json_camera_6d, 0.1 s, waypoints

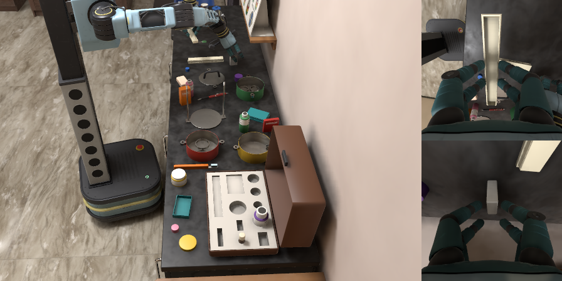R 127 -409 1872, 49 58 65, -19 -66 73, 30, tips 19 -23 131, 19 23 131, -19 22 131, -19 -22 131. L -94 -513 1842, 0 74 68, 96 -19 21, 19, tips 18 17 130, 19 -18 131, -19 -18 130, -19 17 130. Base. Camera 1013, 0 -74 -68
{"right": {"position": [0.127, -0.409, 1.872], "rotation": [-0.850, 0.482, 0.215, -0.191, -0.661, 0.726], "gripper": 0.030, "thumb": [0.019, -0.023, 0.131], "index": [0.019, 0.023, 0.131], "middle": [-0.019, 0.022, 0.131], "ring": [-0.019, -0.022, 0.131]}, "left": {"position": [-0.094, -0.513, 1.842], "rotation": [-0.284, -0.649, 0.705, 0.959, -0.191, 0.210], "gripper": 0.019, "thumb": [0.018, 0.017, 0.130], "index": [0.019, -0.018, 0.131], "middle": [-0.019, -0.018, 0.130], "ring": [-0.019, 0.017, 0.130]}, "base": [0.000, 0.000, 0.000]}

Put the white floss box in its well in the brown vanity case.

{"right": {"position": [0.127, -0.409, 1.872], "rotation": [-0.851, 0.475, 0.224, -0.182, -0.666, 0.723], "gripper": 0.024, "thumb": [0.019, -0.018, 0.131], "index": [0.019, 0.019, 0.131], "middle": [-0.019, 0.018, 0.131], "ring": [-0.019, -0.018, 0.131]}, "left": {"position": [-0.094, -0.512, 1.842], "rotation": [-0.282, -0.653, 0.703, 0.959, -0.192, 0.207], "gripper": 0.004, "thumb": [0.018, 0.008, 0.127], "index": [0.019, -0.002, 0.125], "middle": [-0.019, -0.003, 0.124], "ring": [-0.019, 0.004, 0.125]}, "base": [0.000, 0.000, 0.000]}
